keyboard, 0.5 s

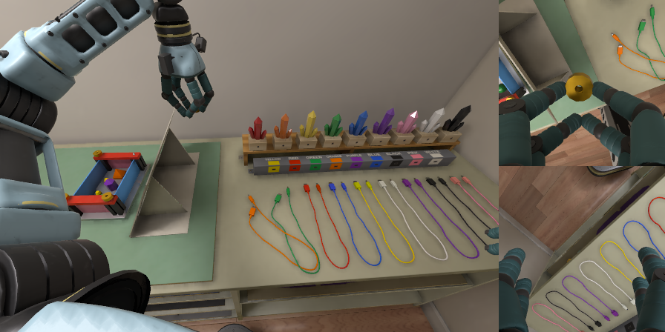R 472 329 104, 0 100 0, -76 0 65, 112, tips 19 -66 131, 19 66 131, -19 66 131, -19 -66 131. L -133 226 410, -1 100 0, 93 1 -36, 22, tips 19 16 131, 19 -22 131, -19 -7 127, -19 7 127. Base. Head 27 45. Camera 603, 0 71 71, 100 0 0

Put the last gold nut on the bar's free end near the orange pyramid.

R> a1 L> a1 x14 B -73 122 0.1
